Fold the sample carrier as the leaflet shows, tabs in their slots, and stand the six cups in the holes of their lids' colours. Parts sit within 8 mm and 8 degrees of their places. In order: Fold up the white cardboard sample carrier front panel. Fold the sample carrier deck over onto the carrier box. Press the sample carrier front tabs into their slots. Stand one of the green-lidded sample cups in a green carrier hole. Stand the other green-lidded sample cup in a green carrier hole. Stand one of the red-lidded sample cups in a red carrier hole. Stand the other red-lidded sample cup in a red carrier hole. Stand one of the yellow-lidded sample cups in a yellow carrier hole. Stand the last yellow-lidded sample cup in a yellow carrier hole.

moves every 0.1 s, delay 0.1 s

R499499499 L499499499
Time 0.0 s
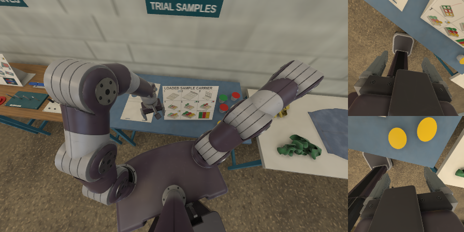C562 R607681329499600499595501531094e582561310 L471653332500600501595500531094e458543287

B501502497
B504507490
B507513480
B511520471
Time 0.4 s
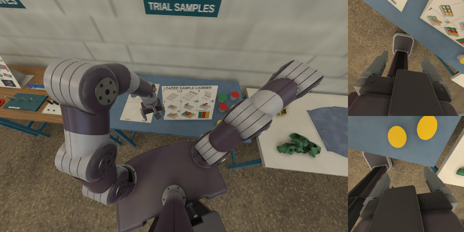C562 R606681329499600499595501531094e580561311 L471653332500600501595500531094e457543287

B515527461
B518532452
B521537445
B524542438
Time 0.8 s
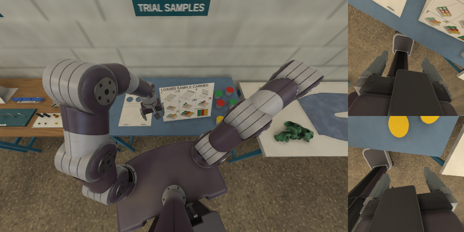C562 R606681329499600500595501531094e581561310 L471653332500600501595500531094e457543288

B527546432
B529549426
B531550423
B532552421
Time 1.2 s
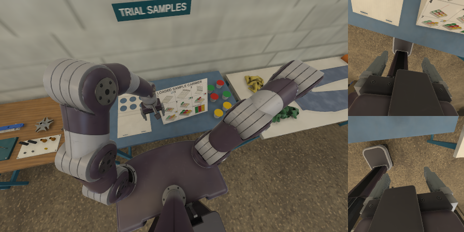C562 R607681329499600500595501531094e582561312 L471653332500600501595500531094e459543286

B532553420
B531552421
B531552422
B530550424
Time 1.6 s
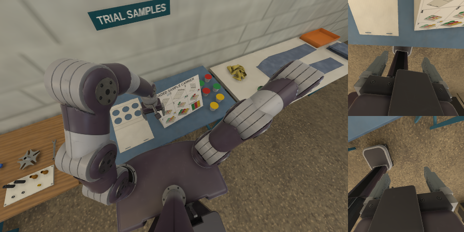C562 R607681329499600500595501531094e582561310 L471653332500600501595500531094e458543288

B528547429
B526544434
B523539441
B520535448
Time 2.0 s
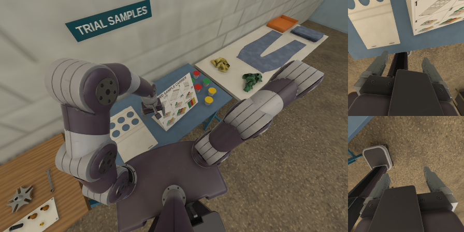C562 R607681329499600500595501531094e583561310 L472653332500600500595500531094e459543288

B517529457
B513524465
B509517474
B506510484
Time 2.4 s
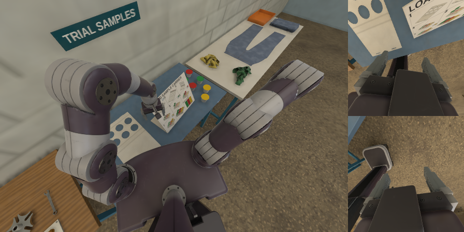C562 R607681329500600499595501531094e583561310 L472653332500600500595500531094e459543287

hold
hold
hold
hold
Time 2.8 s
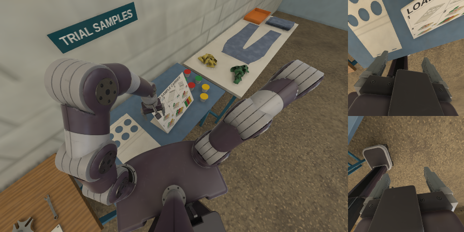C562 R607681329499600499595501531094e582561310 L472653332500600500595500531094e458543287

hold
R495498499500500499460 L495501499
R484500503501498498460 L486507501500504500500
R471502507503496497460 L475513504500508500497
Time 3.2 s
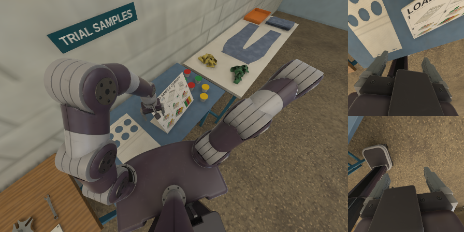C562 R604681329501600500595500532064e580560311 L469654332500600500596500529094e457544288

R459504511504494496460 L464519506500511500500
R451504512505494496460 L456523507500513500500
R448504513505493497475 L453525508500514500500
R448504512506493497500 L453525507501514500496
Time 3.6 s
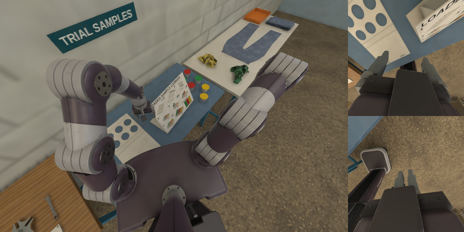C562 R588683333506600506592492539000e572559314 L454662335501600500599499513091e451547294

R448504513506493498500 L454525507501514501500
R446504514507493499500 L454524507501514501500
R445504514508493500500 L453525506500514501500
R445504511508493501500 L452525507500514501497
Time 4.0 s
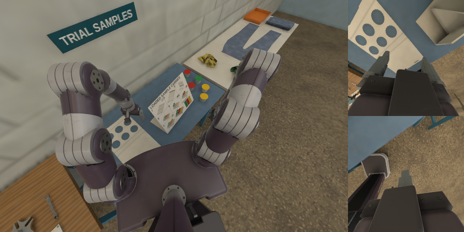C562 R566685339508598516587485548000e559559320 L434673338501600500600499492087e440555302

R445504507508492502500 L453525507501514501500
R444504502508492503500 L453525507501514501500
R444503496508492505500 L453525507501514501500
R445503491508492506500 L453525508501514501496
